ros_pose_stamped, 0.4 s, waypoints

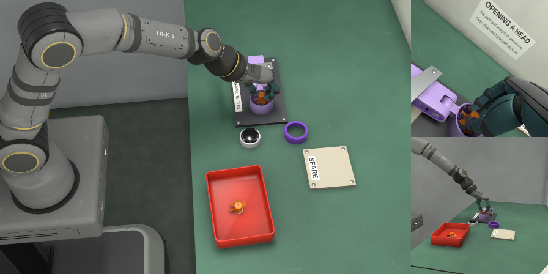R 549 163 54, 8 11 -99, 99 -14 7, 9, tips 13 28 105, 18 49 106, 3 50 105. Camera 439 -635 979, -2 60 -80, 100 -6 -7
pose: {position: {x: 0.5487, y: 0.1631, z: 0.0536}, orientation: {x: -0.752, y: -0.655, z: -0.068, w: 0.014}}
gripper: {position: 0.0087}
thumb: {thumb_x: 0.0130, thumb_y: 0.0283, thumb_z: 0.1046}
index: {index_x: 0.0183, index_y: 0.0487, index_z: 0.1057}
middle: {middle_x: 0.0031, middle_y: 0.0505, middle_z: 0.1050}

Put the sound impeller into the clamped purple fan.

pose: {position: {x: 0.5484, y: 0.1624, z: 0.0437}, orientation: {x: -0.752, y: -0.655, z: -0.068, w: 0.014}}
gripper: {position: 0.0000}
thumb: {thumb_x: 0.0146, thumb_y: 0.0433, thumb_z: 0.0991}
index: {index_x: 0.0173, index_y: 0.0382, index_z: 0.1012}
middle: {middle_x: 0.0038, middle_y: 0.0455, middle_z: 0.1029}
